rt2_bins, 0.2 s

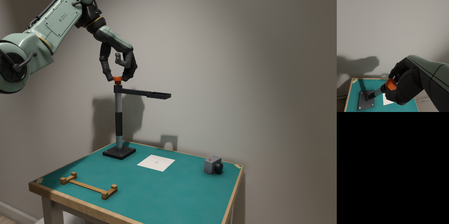R 673 52 293, -1 0 -100, 84 -55 0, 33, tips 19 30 148, 31 83 150, 8 82 150, -14 49 71. Camera 36 -457 347, 88 42 -22, 44 -90 3

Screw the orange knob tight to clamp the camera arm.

0 128 127 128 128 127 196 165 128 125 128 128 131 128 128 131 128 128 128 128
